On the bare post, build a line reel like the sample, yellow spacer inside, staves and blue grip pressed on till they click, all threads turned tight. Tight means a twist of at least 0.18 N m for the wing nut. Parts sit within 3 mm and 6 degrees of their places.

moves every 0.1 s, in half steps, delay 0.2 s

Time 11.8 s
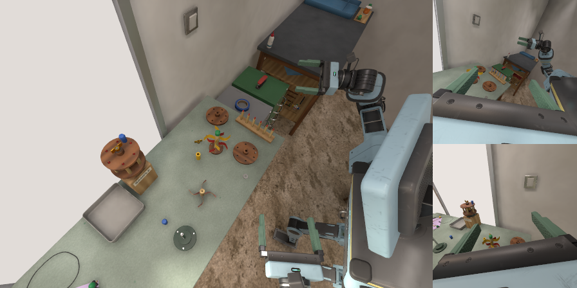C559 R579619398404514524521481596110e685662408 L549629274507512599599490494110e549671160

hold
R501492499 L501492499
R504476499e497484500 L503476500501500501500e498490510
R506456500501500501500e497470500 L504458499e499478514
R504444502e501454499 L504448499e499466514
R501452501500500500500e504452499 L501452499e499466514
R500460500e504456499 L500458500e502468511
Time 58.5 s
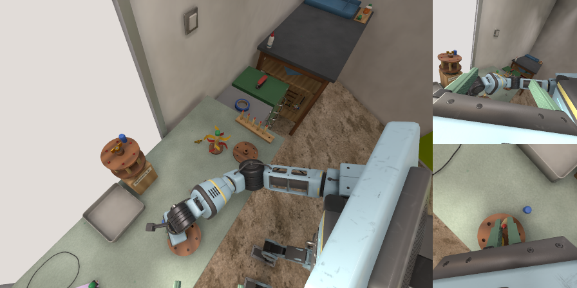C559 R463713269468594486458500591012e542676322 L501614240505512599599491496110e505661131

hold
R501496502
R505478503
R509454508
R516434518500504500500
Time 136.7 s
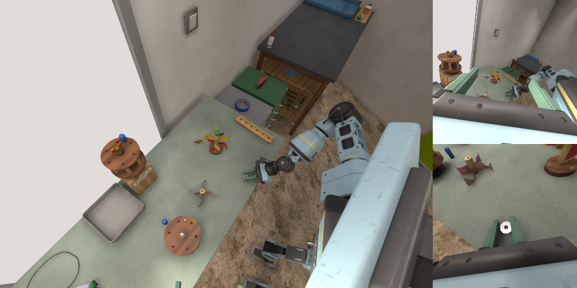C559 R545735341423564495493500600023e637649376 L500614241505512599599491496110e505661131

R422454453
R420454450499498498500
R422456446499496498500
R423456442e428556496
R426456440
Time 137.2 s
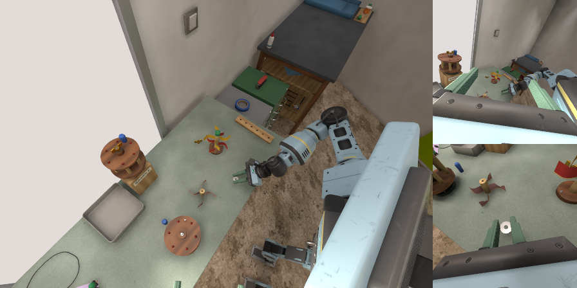C559 R526722330424564494491500600023e627662376 L500614241505512599599491496110e505661131

R428456438500498500500
R429458434
R433456431498498501500
R437458428498498501500
R439458426
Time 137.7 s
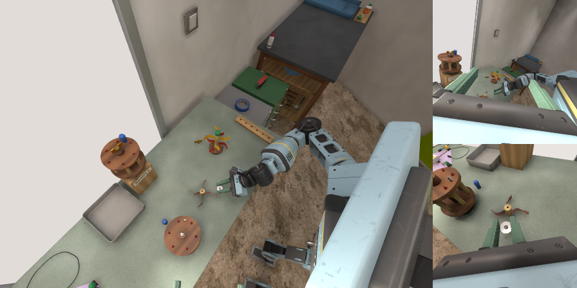C559 R507710313424564492489500599023e602676371 L500614241505512599599491496110e505661131

R442460424500498500500
R446458420
R449460417500498500500
R452462414500496500500
R455464412
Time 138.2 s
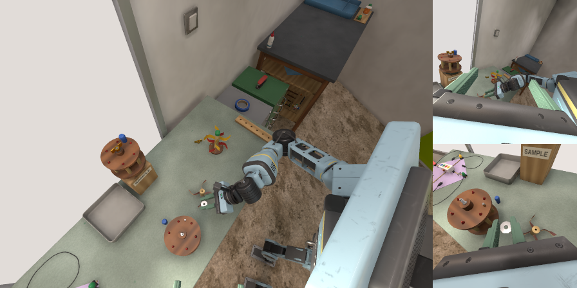C559 R492699294424564490487500599023e580681361 L500614241505512599599491496110e505661131

R461468415501498502500
R473486436
R484504461
R493508482
hold
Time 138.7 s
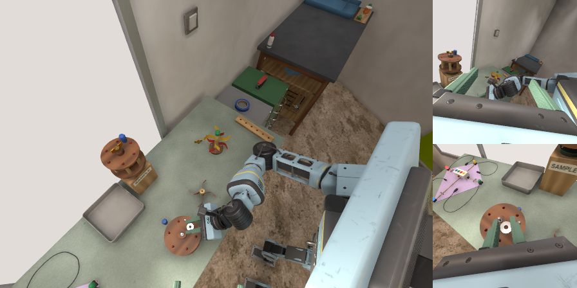C559 R481692272424564489485499599023e557681343 L500614240505512599599491496110e505661131

hold
hold
R487506498
R475512493
R471512491
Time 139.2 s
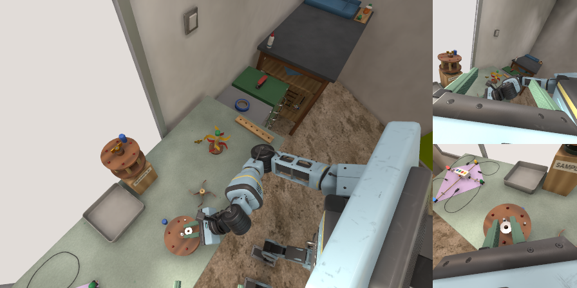C559 R481692270424564489485499599023e557681342 L501614240505512599599491496110e505661131

R472512492
R483516496
R493516498
R497512500
R500504500
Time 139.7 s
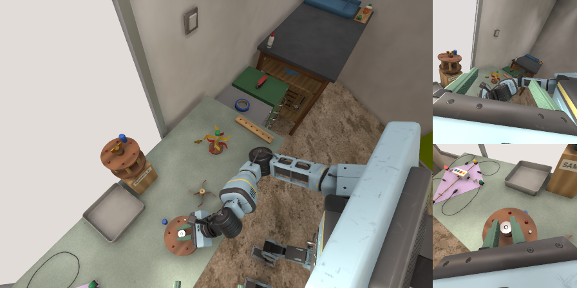C559 R474697268424564489485499599023e555682339 L500614240505512599599491496110e505661131

hold
hold
R500508500
R500514500
R500516500
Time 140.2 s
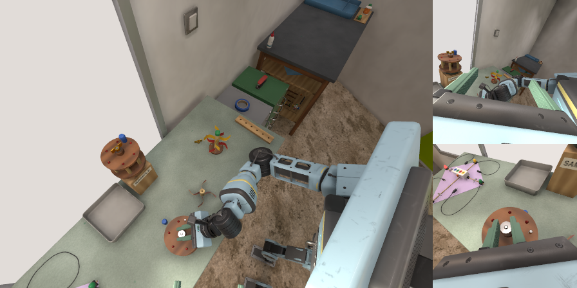C559 R474698268424564489485499599023e555682339 L501614240505512599599491496110e505661131

R500512500
R500508500
R501508502
hold
hold
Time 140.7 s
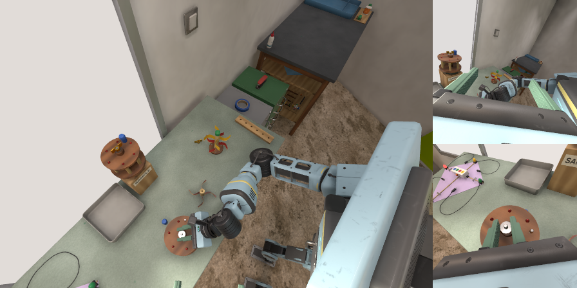C559 R474700268423563488485500599023e556684339 L501614240505512599599491496110e505661131

R501508502500500497513
hold
hold
hold
R499494498
R499478498
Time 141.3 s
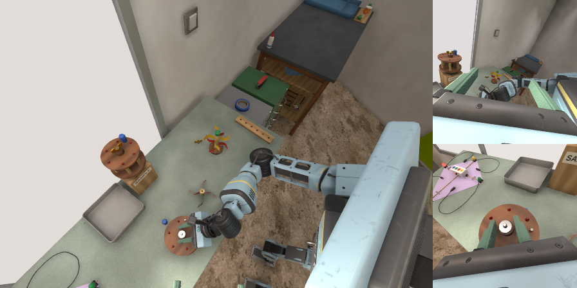C559 R474701268424564488485500599036e556684339 L500614240505512599599491496110e505661131

R501462504
R510460523499502498500
R521472545498508494530
R532494567496514490500
R538516581495518485500
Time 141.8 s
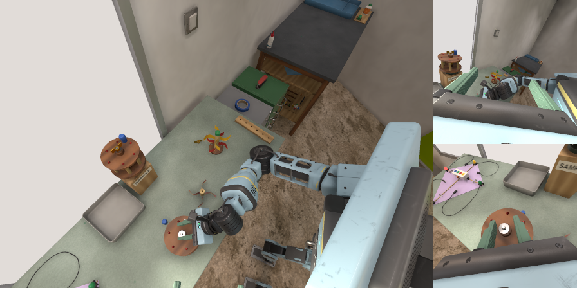C559 R476694272425565489486500599036e555681341 L500614240505512599599491496110e505661131

R541530586495520485500e551510546
R541536586495520485500e554512543
R541540584495520485500
R540538582494520487500
R538540581494520487500
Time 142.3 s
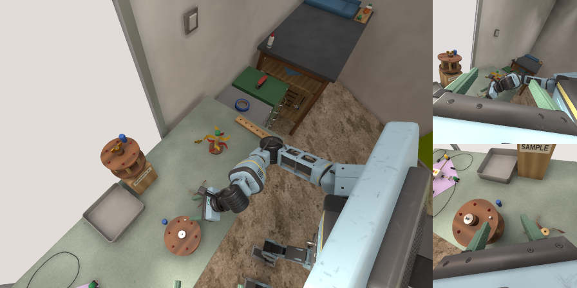C559 R486700294432574498503505600066e567681353 L500614240505512599599491496110e505661131

R536538575494518487500
R530532559495512491500
R520520541
R510510521
hold
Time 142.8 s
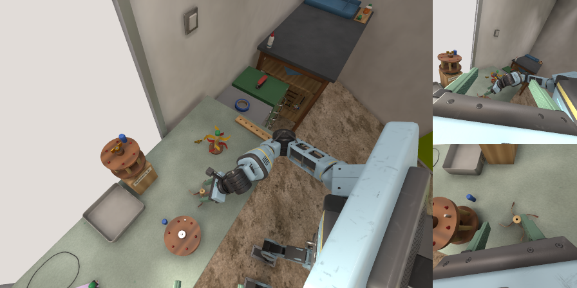C559 R495709313440580504519510598066e582681363 L501614241505512599599491496110e505661131

R500500500
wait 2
B502497504
B505491511
R498502501 B509484520
B513477527
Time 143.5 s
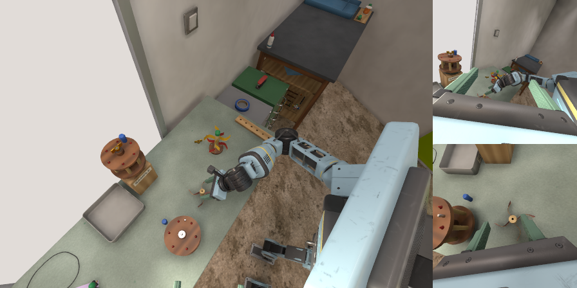C559 R495710314440580504518509598066e584680364 L500614240505512599599491497110e505661131

B515472532
B517469535
B518467538
B518467539
B517469537
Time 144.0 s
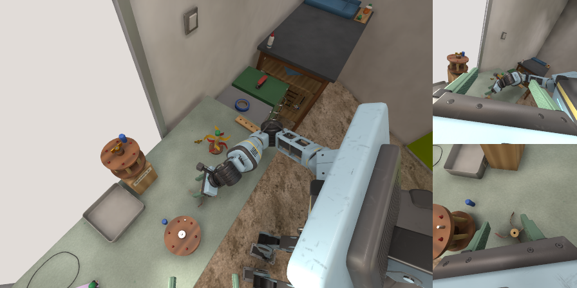C559 R483710317440580497507509599066e563681379 L497614244493512599599491508110e516661137

B516471534
B513475529
B510480523
B507487516
B504494508
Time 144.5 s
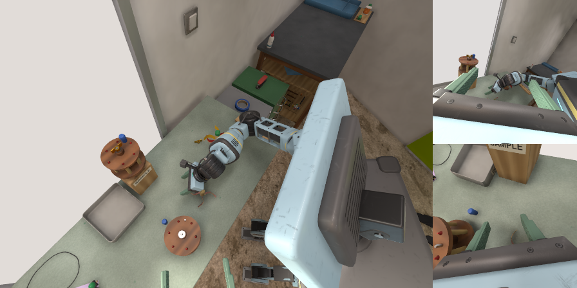C559 R471710319441580489495509599066e546681388 L493614248481512597598491520110e524661143

hold
hold
hold
hold
hold
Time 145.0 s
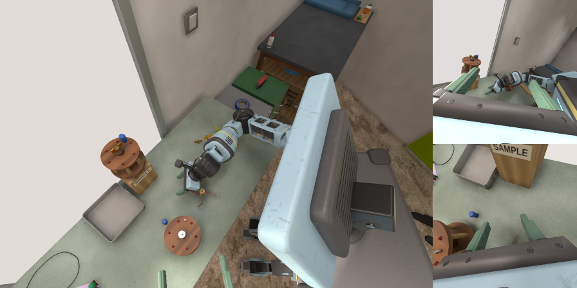C559 R468710318441580488492509599066e540681390 L492614248478512597597491523110e526661144

hold
hold
R506498526493506495500
R511498550488512488500
R514500558483516484500
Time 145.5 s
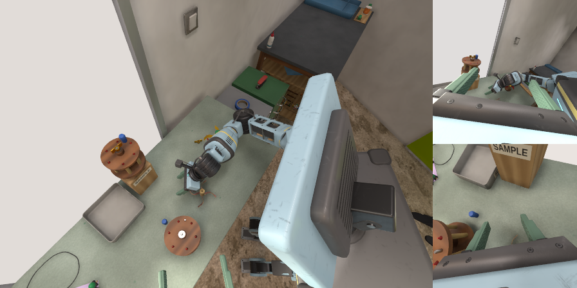C559 R468710318441580488492509599066e540681390 L492614248478512597597491523110e526661144

R513504551480518481500
R513504549479520479500
R511506550480522476500
R511508550481522478500
R511510550481522478500
